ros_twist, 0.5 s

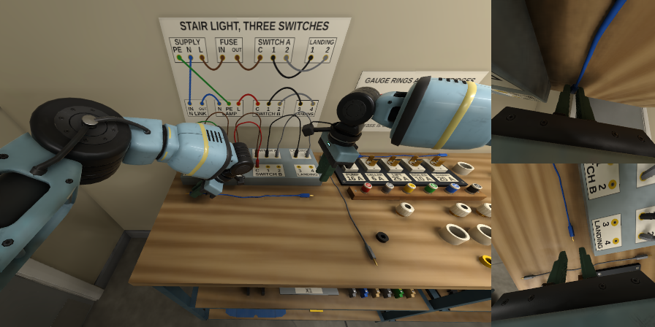R 546 -229 111, 0 8 -100, 100 0 0, 23. L 548 168 23, 0 72 -69, -100 1 1, 12. Base. Head 0 42. Camera 193 0 469, 74 0 -67, 0 -100 0

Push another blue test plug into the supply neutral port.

right_twist: {linear: {x: 0.000, y: 0.038, z: -0.014}, angular: {x: -0.46, y: 0.00, z: 0.00}}
right_gripper: {position: 0.023}
left_twist: {linear: {x: 0.000, y: -0.010, z: 0.036}, angular: {x: -0.51, y: 0.01, z: 0.00}}
left_gripper: {position: 0.000}
cmd_vel: {linear: {x: 0.000, y: 0.000}, angular: {z: 0.000}}
head: {pan: 0.00, tilt: 0.00}
